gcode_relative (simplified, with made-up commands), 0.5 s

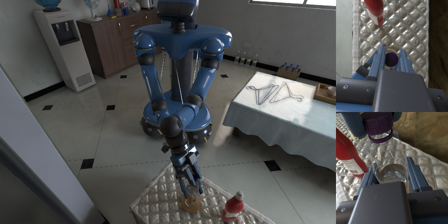R 810 222 107, 83 49 -27, 51 -86 0, 55. L 801 219 205, 31 48 -82, 84 -54 0, 27. Camera 1153 214 811, -75 -20 -64, -24 97 -2

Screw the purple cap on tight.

T1 G91 G1 X0.0 Y0.0 Z0.0 A0.0 B0.0 C0.0 S50.7
T2 G91 G1 X1.2 Y-1.2 Z-1.1 A-0.2 B-0.2 C-29.7 S22.0
